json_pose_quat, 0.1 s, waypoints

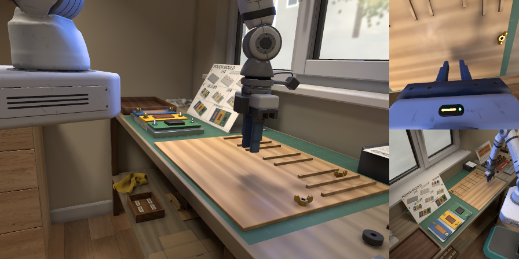R 397 -276 90, 0 1 -100, -37 -93 -1, 26. Base. Camera -95 -633 270, 64 73 -24, 76 -65 5
{"arm": {"position": [0.397, -0.276, 0.090], "rotation": [0.003, -0.982, 0.187, 0.000], "gripper": 0.026}, "base": [0.000, 0.000, 0.000]}

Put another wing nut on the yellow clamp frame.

{"arm": {"position": [0.385, -0.399, 0.084], "rotation": [0.002, -0.952, 0.305, -0.002]}, "base": [-0.001, 0.000, -0.001]}
